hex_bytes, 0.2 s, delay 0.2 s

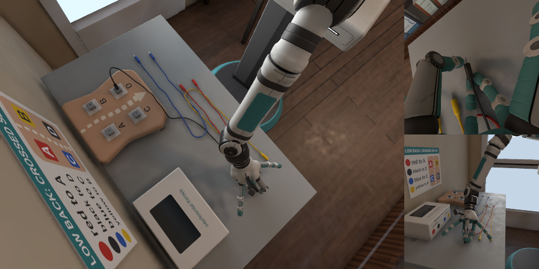R 279 787 42, 49 74 -47, -53 68 51, 19, tips 0 -35 147, 112 -36 129, 7 6 147, -7 6 147, -113 -37 129. Base. Camera 804, 11 95 28, 99 -11 0

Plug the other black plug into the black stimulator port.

800800800800800800F488008397F2800800800800800800800800800800800800800800800
